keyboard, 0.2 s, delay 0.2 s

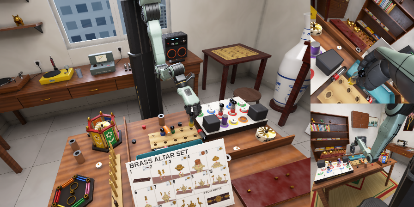R 148 610 758, 0 100 -1, 40 -1 -92, 21, tips 19 36 148, 31 75 150, 8 78 150, -13 50 69. Base. Camera 818, -6 56 82, 99 10 0

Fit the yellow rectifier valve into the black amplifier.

> d40 r16 w9 q4 x15
